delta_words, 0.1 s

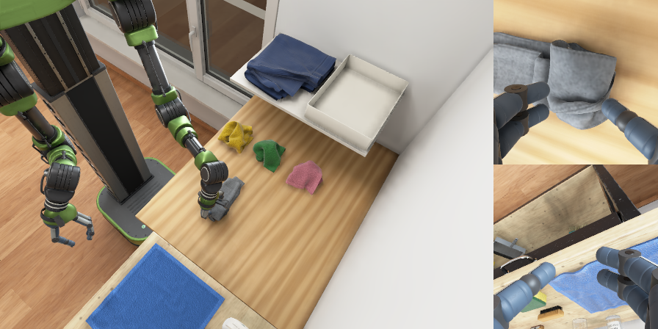R -486 1010 318, 24 91 -34, 86 -4 51, 37, tips 0 -27 146, 12 27 146, -12 27 146. L -74 1166 507, 10 98 17, -45 20 -87, 48, tips 0 33 145, 12 -32 147, -12 -32 147. Base. Camera 1241, 4 85 52, 100 -5 0

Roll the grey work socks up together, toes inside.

R right 0 tipaway 0t500500500i500500500m500500500 L left 8 down 10 near 14 tipaway 4 cw 1 tipright 2 open 1t500500500i500500500m500500500 B500500500
